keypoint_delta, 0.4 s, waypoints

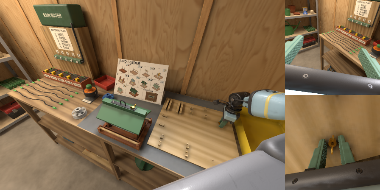R 496 570 434, -1 100 1, 51 -1 86, 24. L -610 157 16, -45 9 89, 88 17 44, 110. Base. Head -16 38. Camera 592, 0 62 79, 100 0 0

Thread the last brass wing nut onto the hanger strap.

R500500500513500521488500480 L500500500 B500500500
